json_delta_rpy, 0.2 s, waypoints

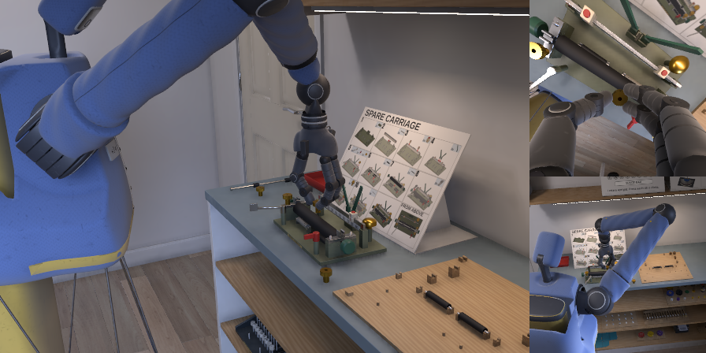R 629 -159 117, 1 0 -100, 67 -74 1, 15, tips 0 -19 176, 15 18 178, -15 19 178. Base. Camera 323 -1454 597, 13 94 -30, 99 -15 -5

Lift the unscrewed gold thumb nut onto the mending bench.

{"arm": {"position": {"x": -52.3, "y": 90.0, "z": -0.1}, "rotation": {"roll": 0.5, "pitch": 0.7, "yaw": -15.1}, "grip": 0.00, "thumb": {"thumb_x": 0.0, "thumb_y": 2.4, "thumb_z": -0.2}, "index": {"index_x": 0.0, "index_y": -2.2, "index_z": -0.8}, "middle": {"middle_x": 0.0, "middle_y": -1.9, "middle_z": -0.7}}, "base": {"forward": 0.0, "left": 0.7, "turn_left": 0.0}}
